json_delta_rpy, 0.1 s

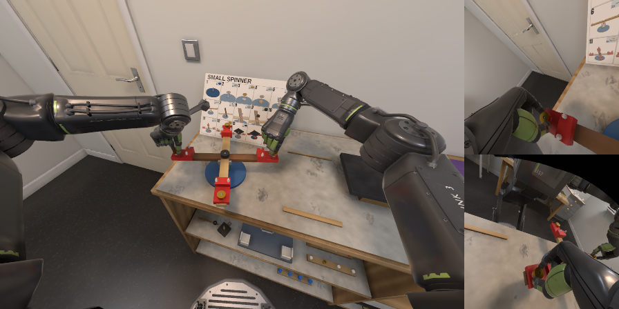R 524 -125 137, -1 1 -100, -78 63 1, 9, tips 16 31 124, 15 63 125, 6 45 63, -10 43 56, -22 42 51. L 511 230 139, 0 2 -100, -65 -76 -1, 7, tips 16 -33 124, 15 -65 126, 7 -45 63, -10 -43 56, -22 -42 51. Base. Head 3 44. Camera 106 4 510, 72 4 -69, 5 -100 0

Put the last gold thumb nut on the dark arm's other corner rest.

{"right": {"grip": 0.00}, "left": {"position": {"x": -0.3, "y": 0.6, "z": -0.1}, "rotation": {"roll": 0.0, "pitch": 0.0, "yaw": -11.3}, "grip": 0.00}}
